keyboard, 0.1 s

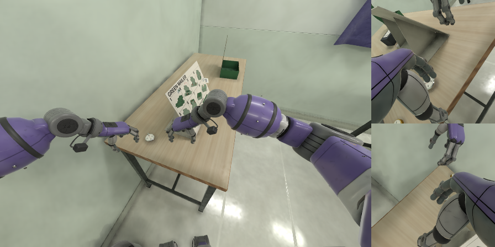R -15 427 308, 0 100 0, -99 0 17, 72, tips 15 3 124, 23 90 126, 6 91 125, -10 40 66. L -247 439 294, -1 100 0, -74 -1 -67, 64, tips 15 -7 124, 24 -86 125, 7 -86 125, -10 -40 66. Base. Camera 571, 0 73 69, 100 0 0

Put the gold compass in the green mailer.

L> a11 f4 w15 q4 j1
